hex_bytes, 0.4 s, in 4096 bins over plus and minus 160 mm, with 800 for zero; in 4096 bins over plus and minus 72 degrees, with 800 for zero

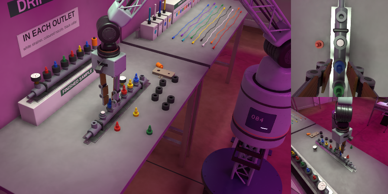R -122 822 1090, 0 100 0, -84 0 55, 38. Base. Camera 919, 2 59 81, 100 -4 0

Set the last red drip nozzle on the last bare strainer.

8057EF6CD7FF80182BC42800800800
